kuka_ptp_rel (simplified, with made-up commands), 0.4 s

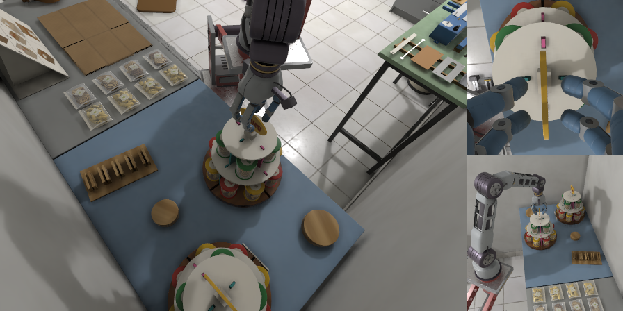R joints 17 17 103 0 60 44, 775 -148 1071, 1 0 -100, 48 -88 1, 30, tips 18 -23 146, 18 23 146, -18 23 147, -18 -23 147. Torso joints 399. Base. Camera 1131 -293 1543, -47 14 -87, 18 98 7

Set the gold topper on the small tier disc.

PTP_REL {A1 -0.02, A2 -4.20, A3 -3.57, A4 0.00, A5 7.77, A6 0.02}
GRIP(29.7)
SET_thumb({thumb_x 0.0, thumb_y -0.1, thumb_z 1.0})
